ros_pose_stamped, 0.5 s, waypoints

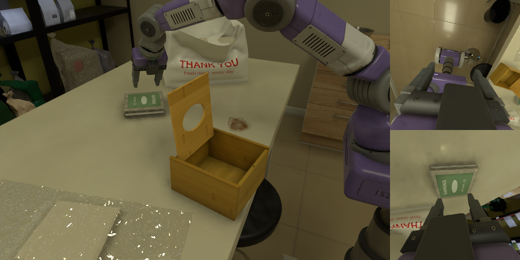R 40 -806 115, -28 -38 -88, 72 -69 7, 60. L 428 -35 335, 0 0 -100, 0 -100 0, 94. Camera 743 -326 456, -78 -34 -53, -40 91 1
right_pose: {position: {x: 0.0396, y: -0.8056, z: 0.1146}, orientation: {x: 0.896, y: 0.371, z: -0.208, w: 0.127}}
right_gripper: {position: 0.0600}
left_pose: {position: {x: 0.4280, y: -0.0347, z: 0.3345}, orientation: {x: 1.000, y: 0.000, z: 0.000, w: 0.000}}
left_gripper: {position: 0.0940}

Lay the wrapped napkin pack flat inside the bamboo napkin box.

right_pose: {position: {x: 0.0385, y: -0.8476, z: 0.0985}, orientation: {x: 0.883, y: 0.403, z: -0.219, w: 0.103}}
left_pose: {position: {x: 0.4281, y: -0.0337, z: 0.3346}, orientation: {x: 1.000, y: 0.000, z: 0.000, w: 0.000}}
